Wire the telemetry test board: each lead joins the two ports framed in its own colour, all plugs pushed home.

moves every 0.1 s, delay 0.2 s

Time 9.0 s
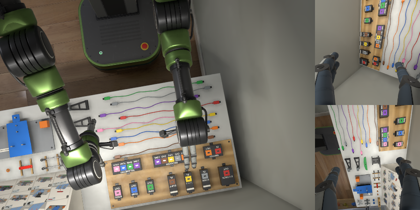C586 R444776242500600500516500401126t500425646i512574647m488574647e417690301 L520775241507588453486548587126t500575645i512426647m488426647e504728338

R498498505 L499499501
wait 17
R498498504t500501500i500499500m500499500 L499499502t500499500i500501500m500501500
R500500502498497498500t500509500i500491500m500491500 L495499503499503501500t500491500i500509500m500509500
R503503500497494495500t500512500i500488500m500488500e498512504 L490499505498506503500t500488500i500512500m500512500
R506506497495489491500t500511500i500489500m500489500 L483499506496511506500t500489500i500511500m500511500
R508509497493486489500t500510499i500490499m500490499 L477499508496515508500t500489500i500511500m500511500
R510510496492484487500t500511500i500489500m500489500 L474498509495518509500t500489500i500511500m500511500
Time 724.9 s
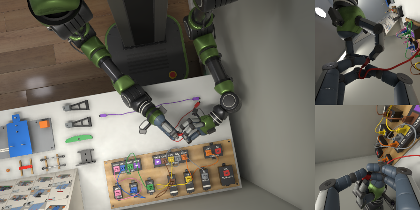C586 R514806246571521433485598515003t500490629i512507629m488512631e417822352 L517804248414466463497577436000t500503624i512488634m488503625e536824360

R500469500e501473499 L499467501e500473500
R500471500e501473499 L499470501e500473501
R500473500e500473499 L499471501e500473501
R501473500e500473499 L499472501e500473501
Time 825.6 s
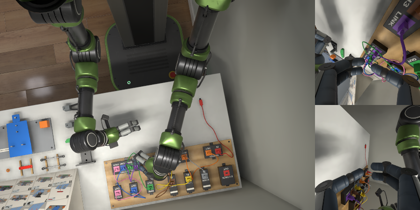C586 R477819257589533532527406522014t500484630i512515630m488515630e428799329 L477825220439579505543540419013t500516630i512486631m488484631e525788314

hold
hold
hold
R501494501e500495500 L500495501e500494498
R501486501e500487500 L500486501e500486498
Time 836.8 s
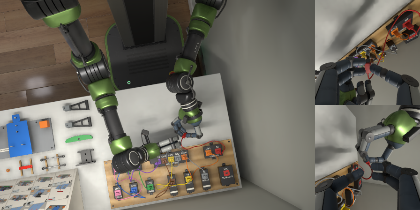C586 R516813244590526535524403511014t500484630i512515630m488515630e439778308 L522817248488573433580467450007t500513628i512488630m488489630e543782376

R517505508
R509502506m500500501
hold
R501500502 Lt500495498i500506496m500505497
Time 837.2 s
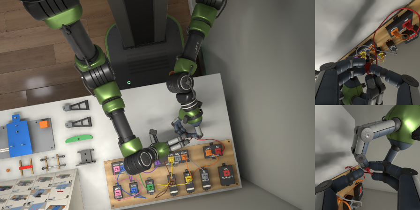C586 R523815247588527540526404509014t500484630i512515630m488515630e443776305 L522817248488573433580467450007t500513628i512488630m488490630e543782376

Rt500504500i500496500m500496500 Lt500497499i500505497m500504497
Rt500505500m500495500
Rt500505500i500496501m500495500 Lt500496498
Rt500505500i500495501m500495500 Lm500504498
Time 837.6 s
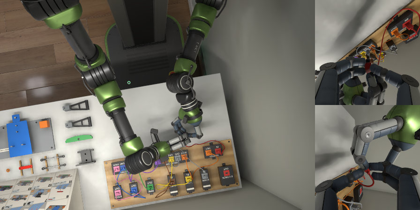C586 R524815247588527540526404509011t500485630i512514630m488514631e444776305 L522817248488573433580467450008t500514628i512488630m488489630e543782376

Rt500500499i500495500m500495500 Lt500494497
Rt500499500i500495500m500495500 Lt500493496i500506496m500505497
Ri500495500m500495500 Lt500492496m500506497
Ri500495500 L499499501
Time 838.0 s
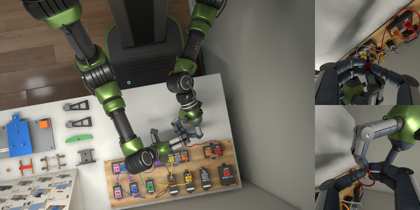C586 R524815247588527540526404509003t500488630i512510631m488508631e443776305 L522817248488573432580467450008t500514629i512488630m488489630e543782376

Rt500511493i500493495m500493495
Rt500520484i500486490m500487490
Rt500525476i500481485m500483485
Rt500522480m500487490 Lt500496498i500504498m500504498
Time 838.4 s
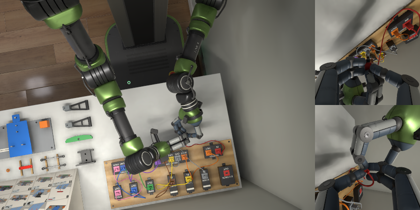C586 R524815247588527540526404509000t500490629i512507630m488502629e443776305 L522817248488573432580467450008t500514628i512488630m488489630e543782376

Rt500521483i500478485m500489492 Lt500495497i500505498
Rt500520484 Lt500493496m500505497
Ri500477484 Lt500496498i500503499m500503499
Rt500520484 L500500500500501499500t500499500i500500501m500500501
L501501501500505497500t500501500i500498500m500498500
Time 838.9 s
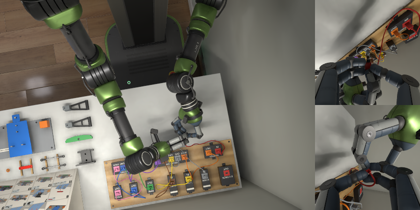C586 R524815247588527540526404509000t500492626i512509630m488496625e443776305 L522817248488573433580467450008t500514629i512489630m488489630e543782376

L502502501500510495500t500503500i500497500m500497500
L503503501500515492500t500503500i500497500m500497500
Rt500517489i500477484m500492495 L504503501501518491500m500498500
Rt500513492i500479485m500494496 L505503501501520490500
